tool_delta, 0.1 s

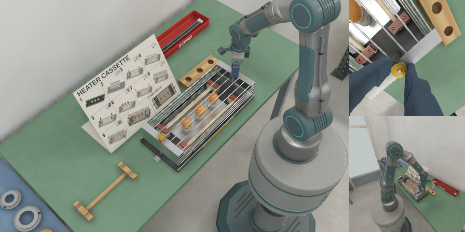R 241 1222 1116, 2 99 13, 18 -13 98, 28. Base. Camera 1347, -1 82 58, 100 2 0

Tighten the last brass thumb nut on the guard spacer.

R499499500500500503491 B500500500
